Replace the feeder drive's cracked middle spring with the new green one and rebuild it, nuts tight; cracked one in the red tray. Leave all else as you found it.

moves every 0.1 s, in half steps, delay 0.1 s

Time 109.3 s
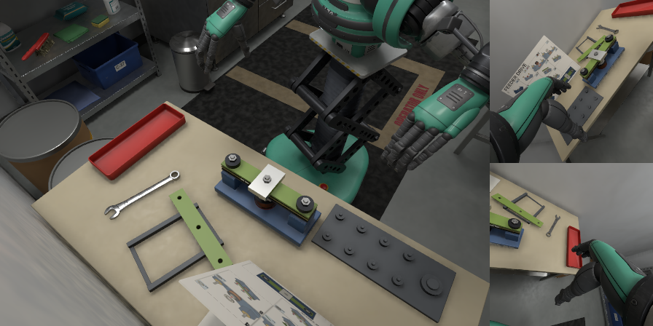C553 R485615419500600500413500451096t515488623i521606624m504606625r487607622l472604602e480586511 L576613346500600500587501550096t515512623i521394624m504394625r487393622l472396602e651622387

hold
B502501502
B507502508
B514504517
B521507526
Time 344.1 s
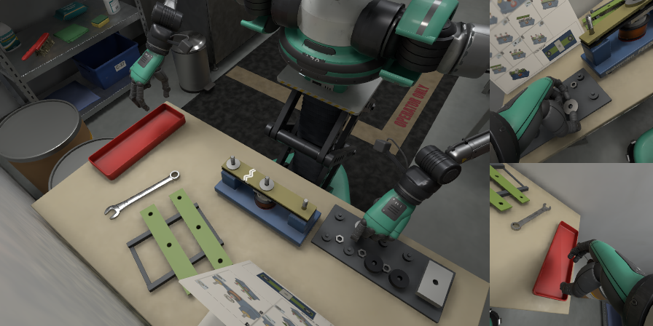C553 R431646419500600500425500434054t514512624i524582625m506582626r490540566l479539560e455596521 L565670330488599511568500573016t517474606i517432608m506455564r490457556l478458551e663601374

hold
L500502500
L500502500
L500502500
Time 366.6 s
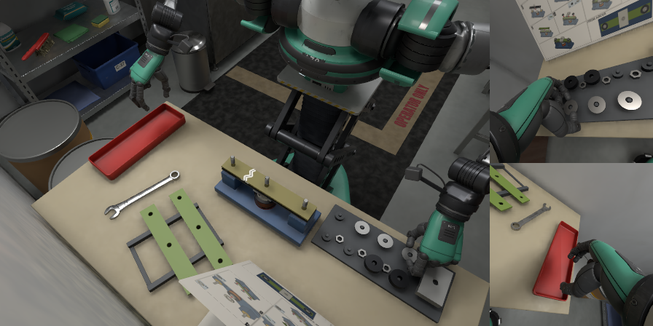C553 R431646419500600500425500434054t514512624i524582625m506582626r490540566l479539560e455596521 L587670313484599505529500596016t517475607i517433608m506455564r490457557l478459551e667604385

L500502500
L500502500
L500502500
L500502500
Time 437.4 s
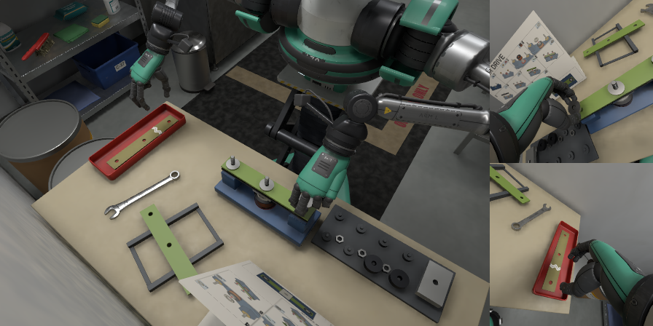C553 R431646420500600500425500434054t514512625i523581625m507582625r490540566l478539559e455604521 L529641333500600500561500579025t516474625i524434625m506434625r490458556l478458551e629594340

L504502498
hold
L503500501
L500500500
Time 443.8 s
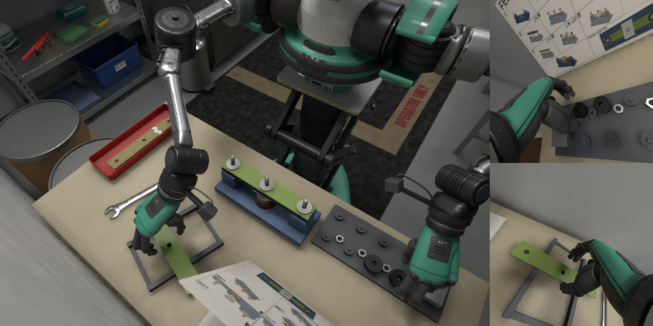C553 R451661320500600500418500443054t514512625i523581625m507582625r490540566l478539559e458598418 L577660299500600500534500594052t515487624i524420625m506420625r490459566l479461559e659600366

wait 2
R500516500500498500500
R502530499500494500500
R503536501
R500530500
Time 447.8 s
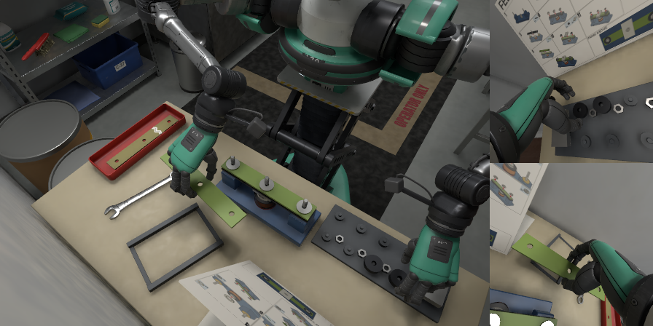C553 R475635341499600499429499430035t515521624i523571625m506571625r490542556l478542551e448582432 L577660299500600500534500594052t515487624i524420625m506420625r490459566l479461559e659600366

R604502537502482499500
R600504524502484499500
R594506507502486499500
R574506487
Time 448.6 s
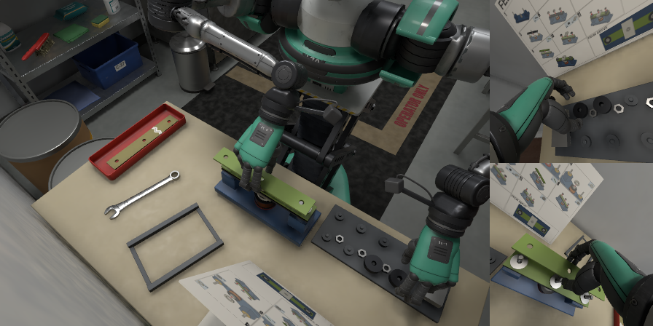C553 R505637343500600500439500421035t515521624i523571625m506571625r490542556l478542551e457581422 L577660299500600500534500594052t515487624i524420625m506420625r490459566l479461559e659600366

hold
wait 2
R500498500
R501498502
R510498511502500504500
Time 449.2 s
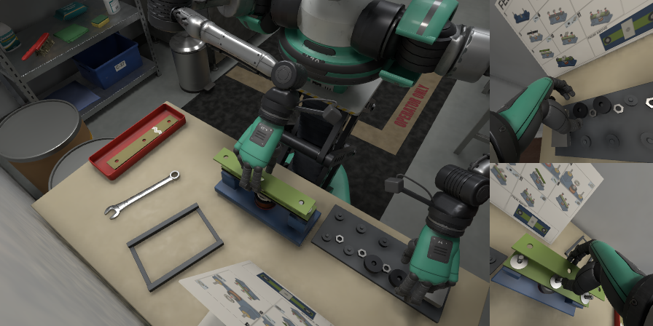C553 R505637343500600500439500420035t515521624i523571625m506571625r490542556l478542551e457581422 L577660299500600500534500594052t515487624i524420625m506420625r490459566l479461559e659600366

R517500521504500505500
R518506520504500505500
R510510513
R505508506501500502500
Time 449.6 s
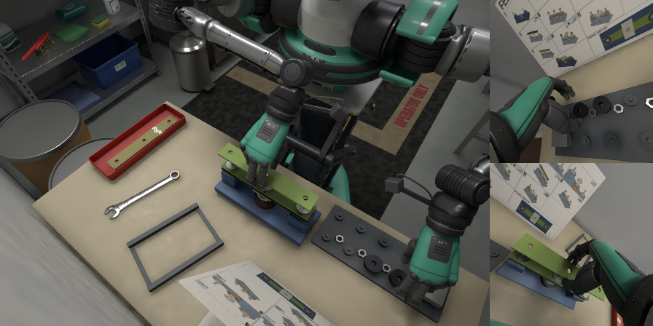C553 R508638347497600502439500420035t515521624i523571625m506571625r490542556l478542551e459580420 L577660299500600500534500594052t515487624i524420625m506420625r490459566l479461559e659600366

hold
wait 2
R500502500
R499506498501502502500
R499508498502502504500
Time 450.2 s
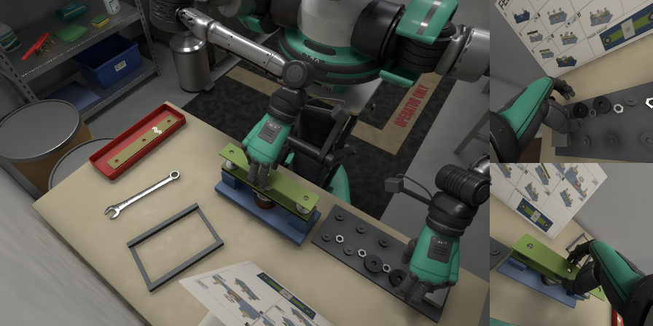C553 R508639347497600503439500421035t515521624i523571625m506571625r490542556l478542551e459581420 L577660299500600500534500594052t515487624i524420625m506420625r490459566l479461559e659600366

R500506500
R500504500
R498504501t502517496i499491498m500491497r500501500
R498504501
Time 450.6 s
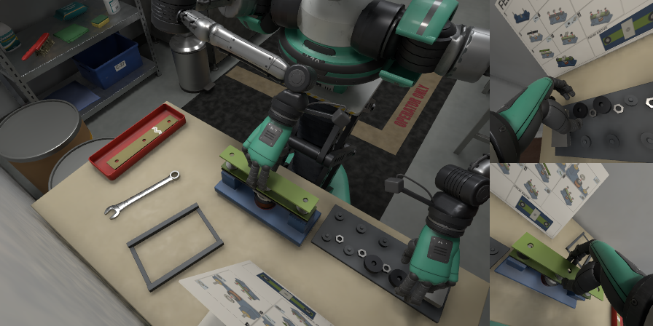C553 R508640347495600503439500421035t515521624i523571625m506571625r490542556l478542551e460581419 L577660299500600500534500594052t515487624i524420625m506420625r490459566l479461559e659600366

R500504500
R500504500
hold
R500504500499500498500
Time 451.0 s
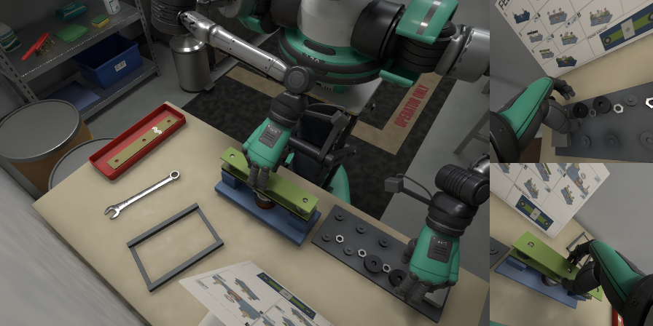C553 R508641347495600503439500421035t515521624i523571625m506571625r490543556l478542551e460581419 L577660299500600500534500594052t515487624i524420625m506420625r490459566l479461559e659600366

R500504500
R498502501498500496500
R498502501
R500502500496500497500
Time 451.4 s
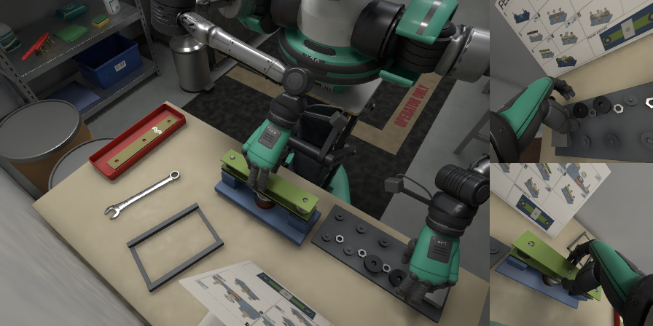C553 R508642347497600502439500421035t516521624i523571625m506571625r490543556l478542551e459582420 L577660299500600500534500594052t515487624i524420625m506420625r490459566l479461559e659600366

R500504500496500497500
hold
hold
hold
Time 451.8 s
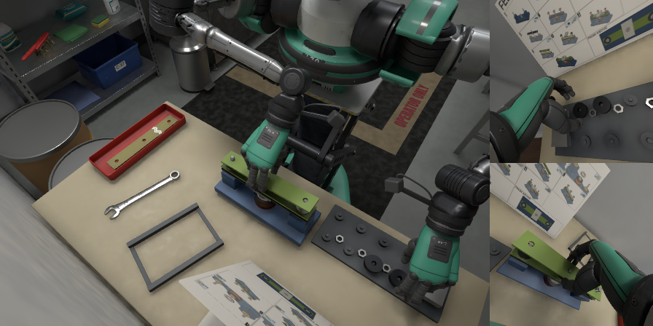C553 R508642347499600501439500421035t516521624i523571625m506571625r490543556l478542551e458583420 L577660299500600500534500594052t515487624i524420625m506420625r490459566l479461559e659600366

hold
R501498502
R501496502
hold
R501498502
R501502502
R500502500
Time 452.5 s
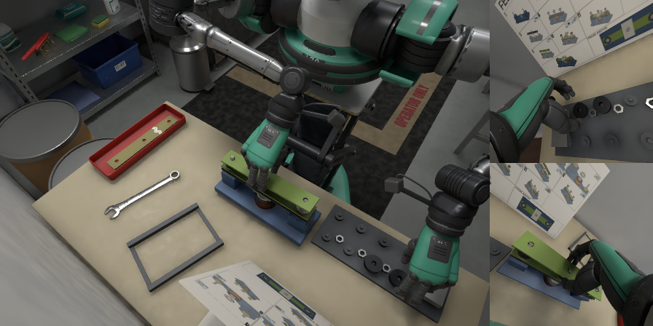C553 R508642347499600501439500421035t515521624i523571625m506571625r490543556l478542551e458582420 L577660299500600500534500594052t515487624i524420625m506420625r490459566l479461559e659600366

R499502498
R496500497
hold
hold
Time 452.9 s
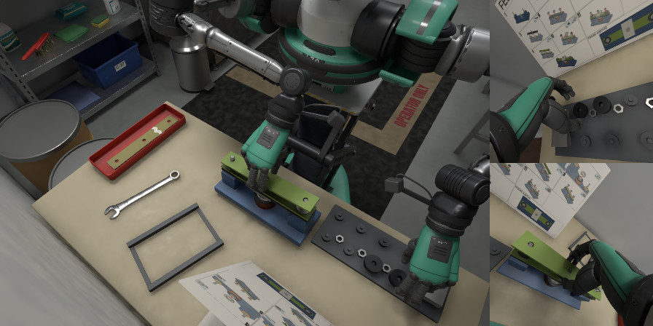C553 R508643347499600501439500421035t515521624i523571625m506571625r490543556l478542551e458583420 L577660299500600500534500594052t515487624i524420625m506420625r490459566l479461559e659600366

R500498500
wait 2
R501498502
hold
R501496502
hold
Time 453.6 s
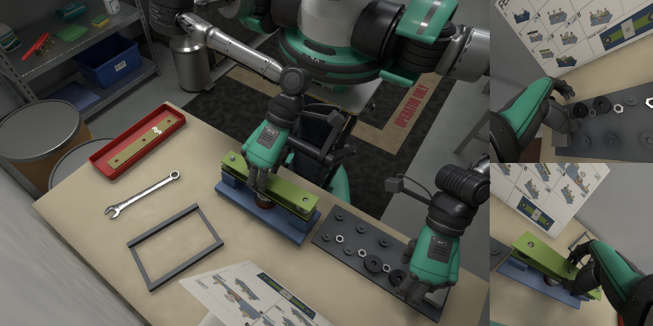C553 R508642347499600501439500421035t515521624i523571625m506571625r490543556l478542551e458583420 L577660299500600500534500594052t515487624i524420625m506420625r490459566l479461559e659600366

R501498502
R500502500
hold
R499502498
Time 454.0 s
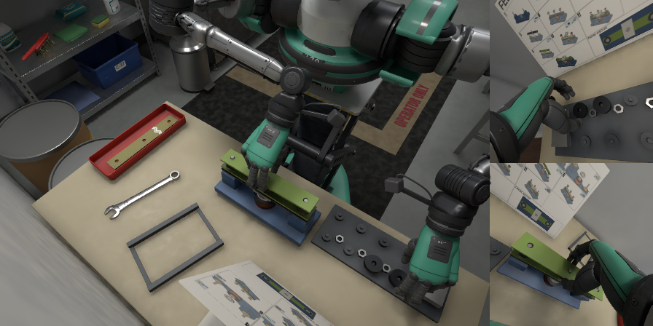C553 R508642347499600501439500421035t515521624i523571625m506571625r490543556l478542551e458583420 L577660299500600500534500594052t515487624i524420625m506420625r490459566l479461559e659600366

R499500498
R497498499
R497498499
R500498500
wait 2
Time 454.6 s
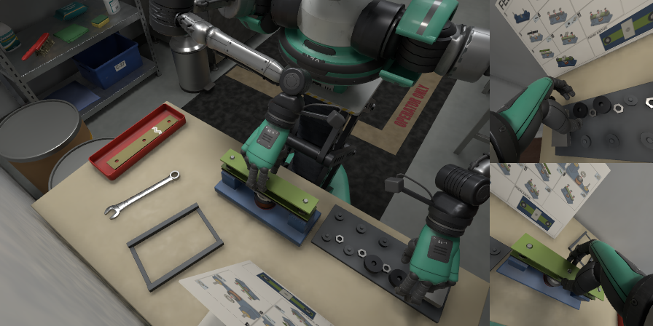C553 R508643347499600501439500421035t515520624i523570625m506571625r490543556l478542551e458583420 L577660299500600500534500594052t515487624i524420625m506420625r490459566l479461559e659600366

R500502500
R500506500
R500510500
R500512500
R498512501
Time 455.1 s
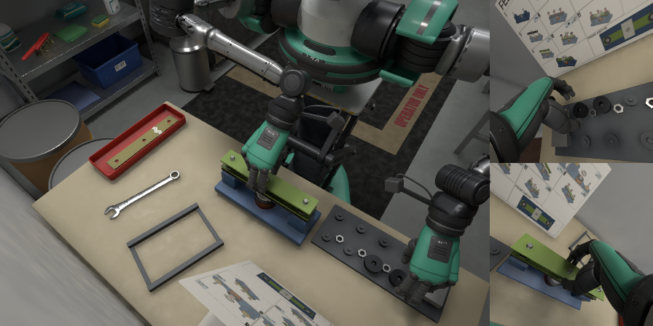C553 R508644347499600501439500421035t515521624i523570625m506571625r490543556l478542551e458583420 L577660299500600500534500594052t515487624i524420625m506420625r490459566l479461559e659600366

R498510501
R500510500
R500510500
R500510500
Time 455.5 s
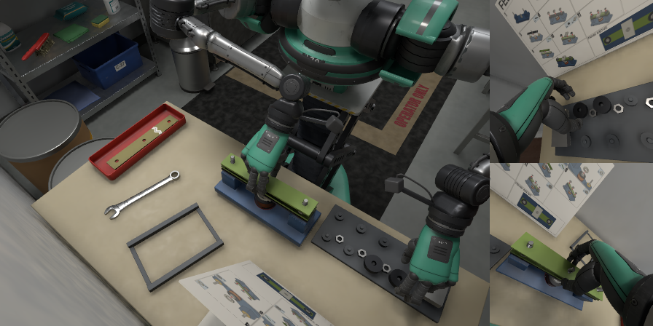C553 R508647347498600501439500421035t515521624i523570625m506571625r490543556l478542551e458584420 L577660299500600500534500594052t515487624i524420625m506420625r490459566l479461559e659600366

R500508500
R500506500
R500498500
hold
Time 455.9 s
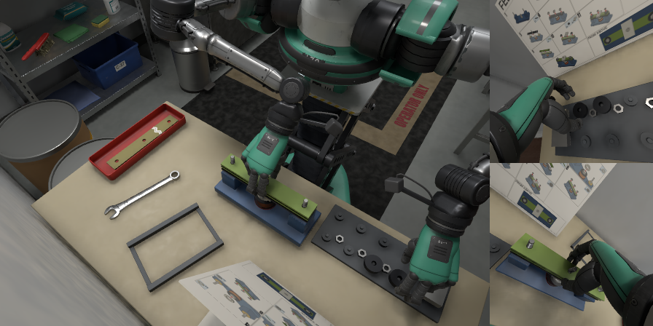C553 R508648347498600501439499421035t515521624i523570625m506571625r490543556l478542551e458585420 L577660299500600500534500594052t515487624i524420625m506420625r490459566l479461559e659600366

hold
hold
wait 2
R500500500t501514498i500494499m500494498 L501516502
Rt500505500i500498500m500498500 L501530502
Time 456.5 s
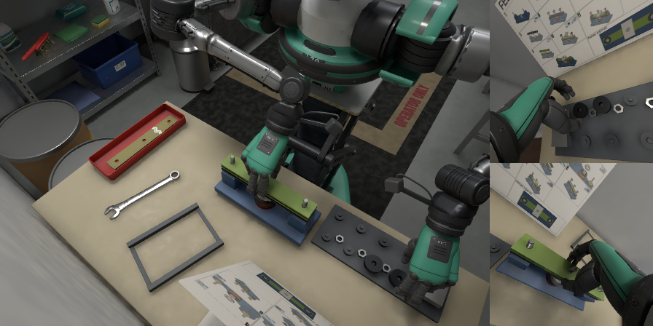C553 R508647347498600501439500421035t515521624i523570625m506571625r490543556l478542551e458585420 L577660299500600500534500594052t515487624i524420625m506420625r490459566l479461559e659600366

Rt500499500i500501500m500501500 L501534502
R500496500t500499500i500501500m500501500 L501528502
R498472501499500498500t500498500i500502500m500502500 L501518502
R494446505t500498500i500502500m500502500
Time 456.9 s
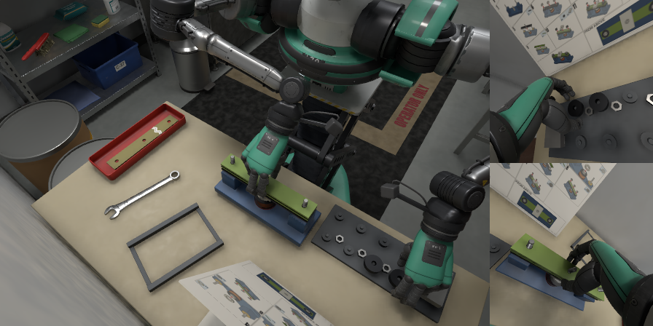C553 R508647347499600501439500421039t515518625i523572625m507572625r490543556l478542551e458584420 L577667300500600500534499594052t515487624i524420625m506420625r490459566l479461559e658600365

R473440526499500498500t500495500i500506500m500506500r500499501l500499501
R449454551499502498500t500494500i500508500m500508500r500498504
R430472566499504498500r500499504l501498505
R421486573500506500500r500499507l501499504
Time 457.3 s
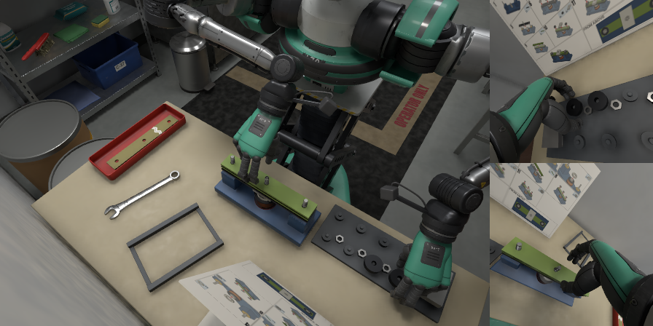C553 R501636354500600500438500422050t515513625i523579625m507579625r490541558l478541552e450580432 L578667300500600500534500594052t515487624i524420625m506420625r490459566l479461559e658600365

R419494576l501498504
R419496576502506499500r500499505l500500504
R421498575502506499500r500500502l500500504
R421502575503506501500r500500502
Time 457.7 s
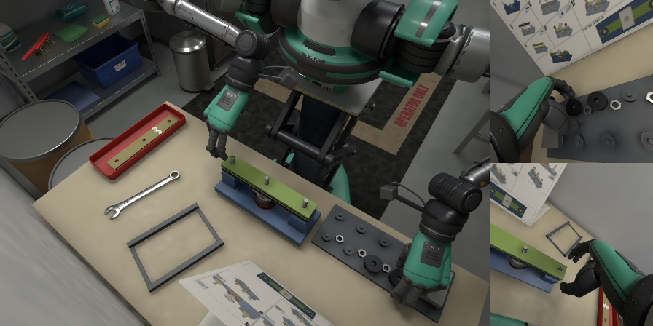C553 R486635367500600499435500424054t515512625i524581625m507581625r490540564l479539557e441581448 L577667300500600500534500594052t515487624i524420625m506420625r490459566l479461559e658600365

R421510575501506502500
R421516575500506500500
R422520574500506500500
R421520573502506499500
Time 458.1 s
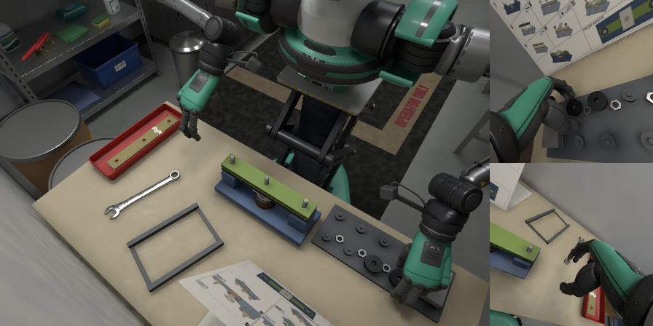C553 R469637383500600499432499427054t515512625i524581625m507581625r490540566l478539560e436587472 L577667300500600500534500594052t515487624i524420625m506420625r490459566l479461559e658600365

R421520573502506499500
R421518573500506500500
R421518573501506502500
R421518573501506502500
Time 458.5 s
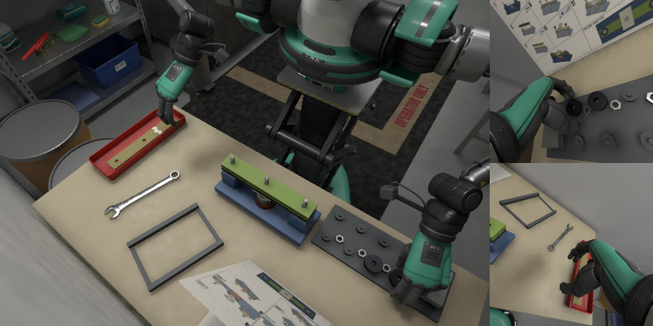C553 R450641401500600499429500430054t515512625i524581625m507581625r490540566l478539560e442597503 L577667300500600500534500594052t515487624i524420625m506420625r490459566l479461559e658600365

R424518569500506500500
R429516565500506500500
R443514552500506500500e544522555
R456510538e532518536
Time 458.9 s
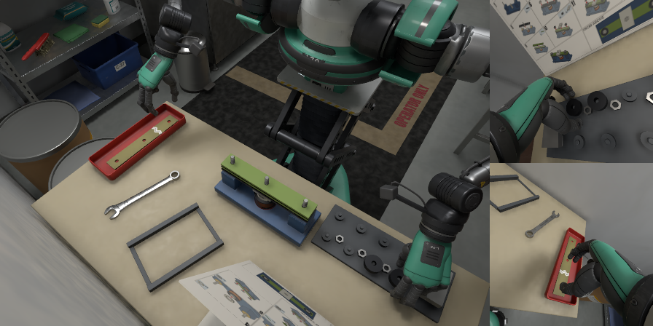C553 R437645414500600500426500432054t515512625i524581625m507581625r490540566l478539560e450601516 L577667300500600500534500594052t515487624i524420625m506420625r490459566l479461559e658600365

R476506520e517510518
Re506504504
hold
hold
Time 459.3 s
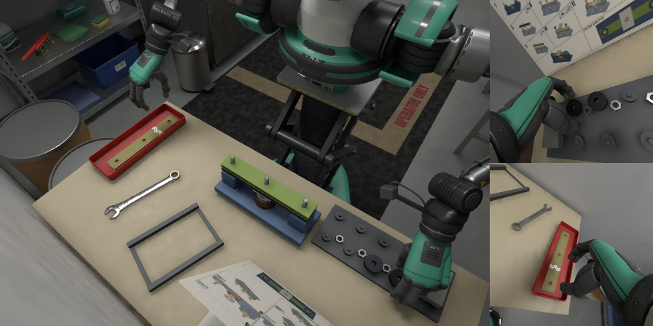C553 R431646419500600500425500434054t515512625i524581625m507581625r490540566l478539560e455603521 L577667300500600500534500594052t515487624i524420625m506420625r490459566l479461559e658600365

Lt500497500i500503500m500503500
Lt500495500i500505500m500505500
Lt500495500i500505500m500505500
Lt500496500i500505500m500505500
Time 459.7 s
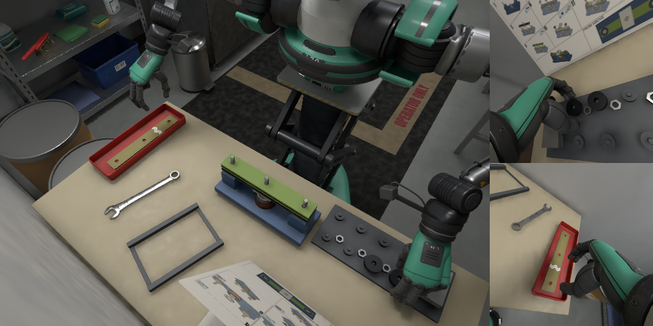C553 R431646419500600500425500434054t515512625i524581625m507581625r490540566l478539560e454603521 L577667300500600500534500594044t515483624i524424625m506424625r490459566l479461559e658600365

Lt500496500i500505500m500505500
Lt500496500i500505500m500505500
Lt500496500i500505500m500505500
Lt500496500i500505500m500505500
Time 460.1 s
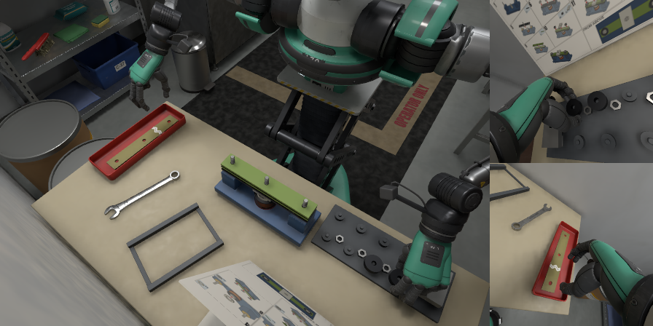C553 R431646419500600500425500434054t515512625i524581625m507581625r490540566l478539560e454603521 L577667300500600500534500594034t515479625i524430625m506430625r490459566l479461559e658600365

Lt500496500i500505500m500505500
Lt500498500i500501500m500501500
Lt500493498i499502499m500502498r500500499l500500499
Lt501488497i499504498m500504497r500500497l500500497
L500498500t501486497i499506499m500506498l501500497
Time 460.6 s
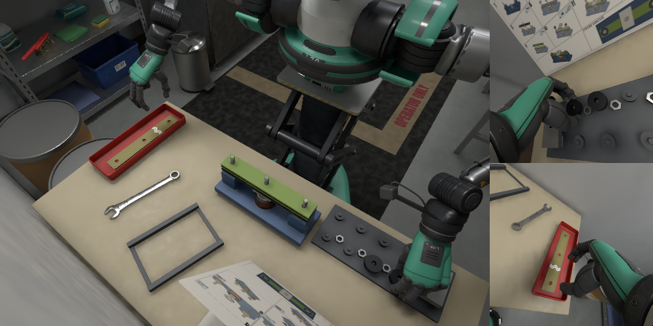C553 R431646419500600500425500434054t515512625i524581625m507581625r490540566l478539560e454603521 L577667300500600500534500594031t515477624i524432625m506431625r490459566l479461559e658600365

L500484500i499507498m500507498r500500497
L495470503r500500497l501499498
L480462514498502501500t501487497l500500498
L462458527500504500500t501486497r500500497l500500498
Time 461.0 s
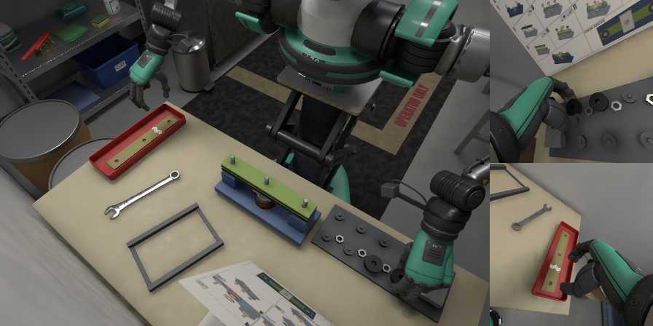C553 R431646419500600500425500434054t515512625i524581625m507581625r490540566l478539560e454603521 L577663300500600500534500594029t515477624i523432625m506432625r490459562l479460555e658600365

L443450538500506500500r500500497l500500498
L431444546500508500500l500499498
L426442550500508500500r500499497l500499498
L425440553500508500500
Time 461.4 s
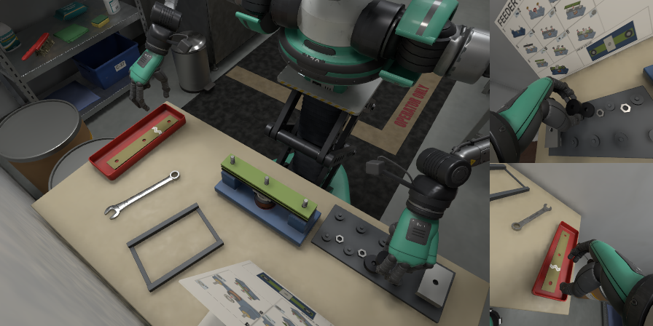C553 R431646419500600500425500434054t515512625i524581625m507581625r490540566l478539560e454603521 L565653308500600500539500592029t515477624i523432625m506432625r490459559l479460553e654600359

L425438553500508500500
L425440551502510499500r499499499l500499499
L423444552502510499500
L420450556500508500500e434476445
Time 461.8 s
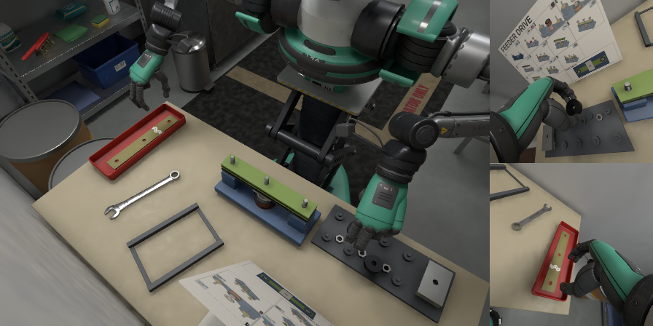C553 R431646419500600500425500434054t515512625i524581625m507581625r490540566l478539560e454603521 L549640319500600500544500590029t515476624i523432625m506432625r490458557l478459552e643598349

L417466559500508500500r500499499
L413482559500508500500
L410494562500510500500
L410498562501510502500
